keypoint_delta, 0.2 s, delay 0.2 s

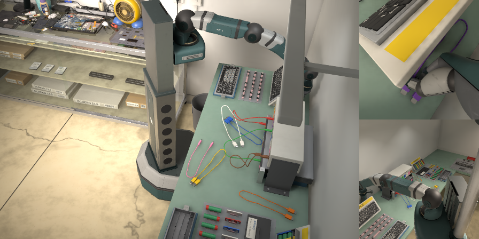R 643 1247 1380, -17 80 -58, 23 60 77, 0, tips 47 47 118, 20 45 120, 5 40 64. Base. Camera 1255, 0 69 72, 100 0 0

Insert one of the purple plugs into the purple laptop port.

R499494494499500500499500499t487502502i500499500m500500500 B500500500
